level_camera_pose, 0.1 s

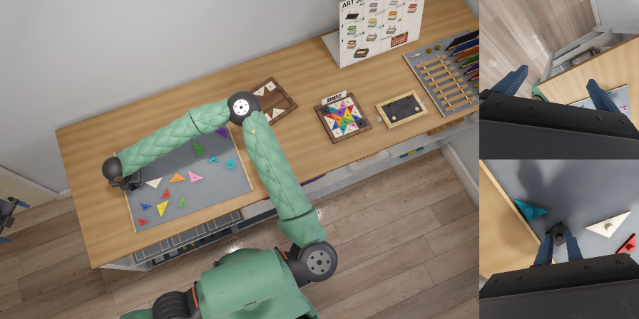R -446 1397 370, 0 100 0, 99 0 13, 24. L -752 1177 182, 0 100 0, 34 0 94, 110. Camera 2222, -1 95 32, 100 1 0
R389849343500600500599500513024 L312794295500600500534500594110

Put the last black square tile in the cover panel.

R389849343500600500599500513000
